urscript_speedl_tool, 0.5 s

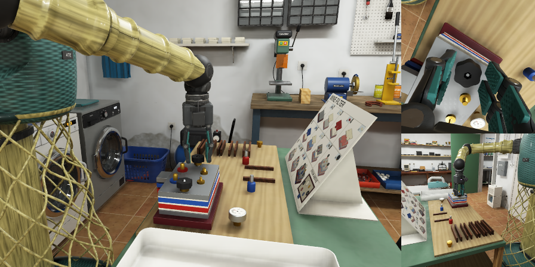R -8 277 775, 1 100 -1, 100 -1 7, 44. Base. Camera 1266, 0 27 96, 100 0 0

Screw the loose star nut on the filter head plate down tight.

speedl(in_tool([0.000, 0.000, -0.002, -0.01, 0.02, -1.89]), a=5)
rq_move(154)
set_base([0.000, 0.000, 0.000])
